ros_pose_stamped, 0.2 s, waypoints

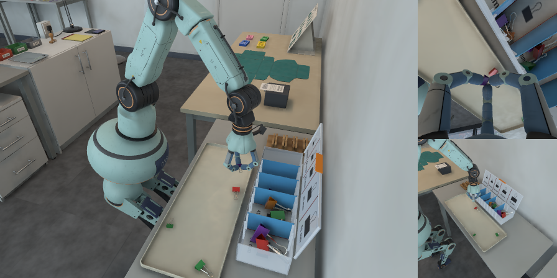R 375 -167 81, 1 0 -100, 33 -94 1, 11, tips 0 -17 132, 11 6 132, -10 6 132. Base. Camera 443 -885 714, -19 79 -59, 97 23 0
pose: {position: {x: 0.3747, y: -0.1674, z: 0.0806}, orientation: {x: 0.986, y: 0.169, z: 0.002, w: 0.003}}
gripper: {position: 0.0113}
thumb: {thumb_x: 0.0000, thumb_y: -0.0166, thumb_z: 0.1321}
index: {index_x: 0.0105, index_y: 0.0061, index_z: 0.1322}
middle: {middle_x: -0.0103, middle_y: 0.0062, middle_z: 0.1316}
base: {forward: 0.0000, left: 0.0000, turn_left: 0.000}

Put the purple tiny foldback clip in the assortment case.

pose: {position: {x: 0.3928, y: -0.1178, z: 0.0886}, orientation: {x: 0.973, y: 0.229, z: 0.002, w: -0.002}}
gripper: {position: 0.0074}
thumb: {thumb_x: 0.0000, thumb_y: -0.0142, thumb_z: 0.1308}
index: {index_x: 0.0095, index_y: 0.0035, index_z: 0.1310}
middle: {middle_x: -0.0103, middle_y: 0.0045, middle_z: 0.1314}
base: {forward: 0.0001, left: 0.0000, turn_left: 0.000}
